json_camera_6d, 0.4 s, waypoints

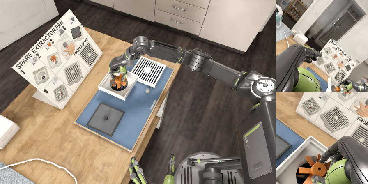R -100 -68 1013, -4 72 69, -97 -20 15, 16, tips 16 23 125, 15 65 126, 7 45 64, -10 42 58, -22 41 52. L 45 203 612, -12 -77 62, 99 -6 11, 96, tips 15 12 123, 21 -106 124, 4 -106 125, -13 -107 122, -28 -104 102. Camera 926, 0 -53 -85
{"right": {"position": [-0.100, -0.068, 1.013], "rotation": [-0.245, 0.665, -0.706, -0.969, -0.199, 0.149], "gripper": 0.016, "thumb": [0.016, 0.023, 0.125], "index": [0.015, 0.065, 0.126], "middle": [0.007, 0.045, 0.064], "ring": [-0.010, 0.042, 0.058], "little": [-0.022, 0.041, 0.052]}, "left": {"position": [0.045, 0.203, 0.612], "rotation": [0.044, -0.632, -0.773, 0.992, -0.064, 0.108], "gripper": 0.096, "thumb": [0.015, 0.012, 0.123], "index": [0.021, -0.106, 0.124], "middle": [0.004, -0.106, 0.125], "ring": [-0.013, -0.107, 0.122], "little": [-0.028, -0.104, 0.102]}}

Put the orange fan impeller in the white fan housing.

{"right": {"position": [-0.100, -0.060, 1.027], "rotation": [-0.243, 0.664, -0.707, -0.969, -0.205, 0.140], "gripper": 0.000, "thumb": [0.016, 0.030, 0.123], "index": [0.016, 0.058, 0.124], "middle": [0.007, 0.045, 0.064], "ring": [-0.010, 0.042, 0.058], "little": [-0.022, 0.041, 0.052]}, "left": {"position": [0.045, 0.203, 0.613], "rotation": [0.045, -0.632, -0.774, 0.992, -0.063, 0.109], "gripper": 0.096, "thumb": [0.015, 0.012, 0.123], "index": [0.021, -0.106, 0.124], "middle": [0.004, -0.106, 0.125], "ring": [-0.013, -0.107, 0.122], "little": [-0.028, -0.104, 0.102]}}
